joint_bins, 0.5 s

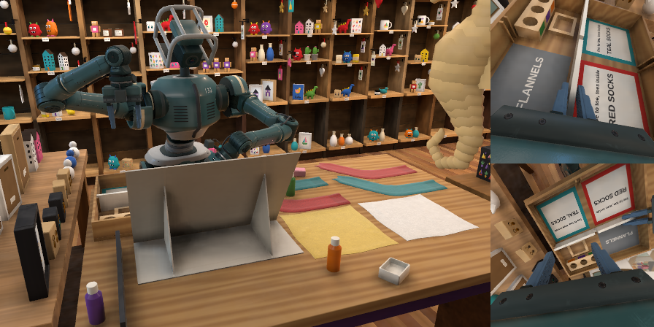R joints 129 71 -93 115 -63 115 -108, 333 -321 270, 0 0 -100, 38 93 0, 68. L joints 72 15 -80 87 -78 54 -41, 431 -136 56, -15 -74 -66, -98 20 0, 16. Torso joints 255. Base. Camera 1576 -587 560, -82 46 -33, 49 87 -1

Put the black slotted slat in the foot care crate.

128 128 128 128 128 128 128 158 132 132 131 132 131 132 130 71 128 128 128 128
